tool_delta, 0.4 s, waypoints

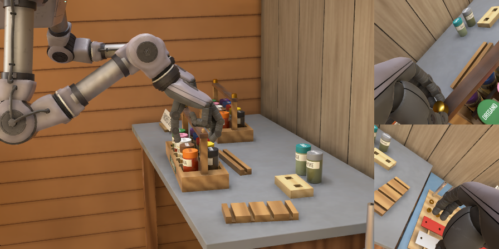R 9 319 1181, 0 100 0, 99 0 11, 63, tips 14 8 124, 24 85 125, 5 85 126, -11 40 66, -27 38 59. L -20 392 1922, 0 100 -1, -99 0 11, 14, tips 15 -31 124, 22 -60 126, 5 -59 125, -12 -43 56, -28 -39 52. Base. Camera 588, -1 24 97, 100 3 0

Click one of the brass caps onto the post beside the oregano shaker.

R500500500500500500501t500500500i500500500m500500500r500500500l500500500 L500500502500500500486t502480493i499511496m500509496r500500500l500500500
